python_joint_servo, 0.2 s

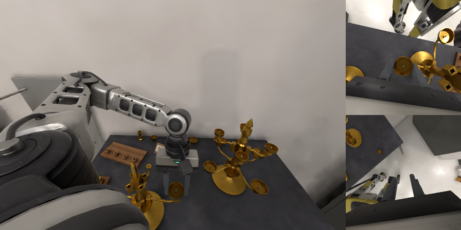R joints 128 79 -96 126 109 -100 29, 334 -299 368, 19 7 -98, 35 -94 0, 35. L joints 91 75 -105 136 99 -75 -79, 247 214 163, -24 -24 -94, -69 72 0, 45. Torso joints 465. Base. Head 48 33. Camera 100 66 559, 56 62 -54, 74 -67 0
right.servo_j([2.228, 1.375, -1.674, 2.191, 1.905, -1.749, 0.508])
right.gripper.move(0.035)
left.servo_j([1.584, 1.303, -1.840, 2.369, 1.732, -1.303, -1.372])
left.gripper.move(0.045)
torso.move(0.465)
base.move(0.000, 0.000, 0.000)
head.move(0.835, 0.572)

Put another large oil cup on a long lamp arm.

left.servo_j([1.550, 1.286, -1.857, 2.352, 1.697, -1.279, -1.372])
left.gripper.move(0.035)
head.move(0.833, 0.572)
